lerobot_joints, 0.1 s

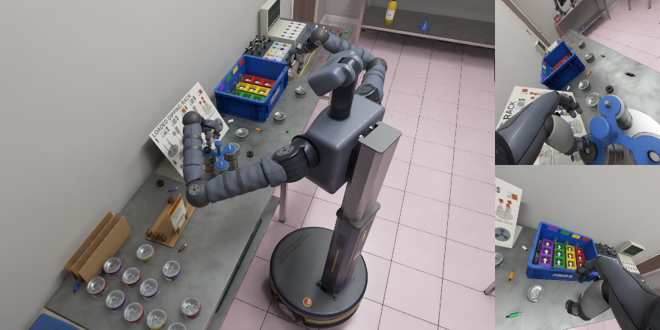R joints 64 68 -39 115 69 -89 45, 520 -331 312, 1 9 -100, 100 -10 0, 42, tips 15 18 125, 24 75 126, 6 75 125, -10 40 66, -22 39 60. L joints 61 54 -52 102 93 -73 -28, 524 204 200, 0 1 -100, -37 93 0, 42, tips 14 -18 125, 24 -75 126, 6 -76 125, -10 -40 66, -21 -39 59. Torso joints 725. Base. Camera -440 881 1305, 50 -45 -74, -70 -71 -4
{"right_j1.pos": 63.8, "right_j2.pos": 67.6, "right_j3.pos": -38.9, "right_j4.pos": 114.5, "right_j5.pos": 68.5, "right_j6.pos": -88.6, "right_j7.pos": 44.5, "right_grip.pos": 44, "right_thumb_x.pos": 15.1, "right_thumb_y.pos": 18.4, "right_thumb_z.pos": 124.6, "right_index_x.pos": 23.9, "right_index_y.pos": 75.2, "right_index_z.pos": 125.6, "right_middle_x.pos": 6.3, "right_middle_y.pos": 75.4, "right_middle_z.pos": 125.1, "right_ring_x.pos": -10.1, "right_ring_y.pos": 40.1, "right_ring_z.pos": 66.2, "right_little_x.pos": -21.6, "right_little_y.pos": 38.6, "right_little_z.pos": 59.8, "left_j1.pos": 60.8, "left_j2.pos": 54.1, "left_j3.pos": -52.2, "left_j4.pos": 101.6, "left_j5.pos": 92.7, "left_j6.pos": -73.1, "left_j7.pos": -28.4, "left_grip.pos": 44, "left_thumb_x.pos": 14.2, "left_thumb_y.pos": -17.9, "left_thumb_z.pos": 124.8, "left_index_x.pos": 24.1, "left_index_y.pos": -75.1, "left_index_z.pos": 125.7, "left_middle_x.pos": 5.9, "left_middle_y.pos": -75.6, "left_middle_z.pos": 125.3, "left_ring_x.pos": -9.8, "left_ring_y.pos": -40.0, "left_ring_z.pos": 66.0, "left_little_x.pos": -21.1, "left_little_y.pos": -39.4, "left_little_z.pos": 59.2, "t1.pos": 724.6, "forward.pos": 0.0, "left.pos": 0.0, "turn_left.pos": 0.0}

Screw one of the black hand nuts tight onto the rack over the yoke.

{"right_j1.pos": 63.9, "right_j2.pos": 67.6, "right_j3.pos": -38.9, "right_j4.pos": 114.6, "right_j5.pos": 68.5, "right_j6.pos": -88.6, "right_j7.pos": 44.6, "right_grip.pos": 44, "right_thumb_x.pos": 15.0, "right_thumb_y.pos": 18.6, "right_thumb_z.pos": 124.5, "right_index_x.pos": 23.9, "right_index_y.pos": 75.9, "right_index_z.pos": 125.6, "right_middle_x.pos": 6.3, "right_middle_y.pos": 75.5, "right_middle_z.pos": 125.0, "right_ring_x.pos": -10.1, "right_ring_y.pos": 40.2, "right_ring_z.pos": 65.7, "right_little_x.pos": -21.4, "right_little_y.pos": 38.6, "right_little_z.pos": 59.9, "left_j1.pos": 60.5, "left_j2.pos": 54.9, "left_j3.pos": -52.2, "left_j4.pos": 102.7, "left_j5.pos": 91.5, "left_j6.pos": -72.2, "left_j7.pos": -25.6, "left_grip.pos": 44, "left_thumb_x.pos": 14.5, "left_thumb_y.pos": -18.2, "left_thumb_z.pos": 124.8, "left_index_x.pos": 24.1, "left_index_y.pos": -75.0, "left_index_z.pos": 125.7, "left_middle_x.pos": 5.9, "left_middle_y.pos": -75.5, "left_middle_z.pos": 125.2, "left_ring_x.pos": -9.8, "left_ring_y.pos": -39.9, "left_ring_z.pos": 66.0, "left_little_x.pos": -20.9, "left_little_y.pos": -39.5, "left_little_z.pos": 59.3, "t1.pos": 724.6, "forward.pos": -0.2, "left.pos": 0.0, "turn_left.pos": 0.0}
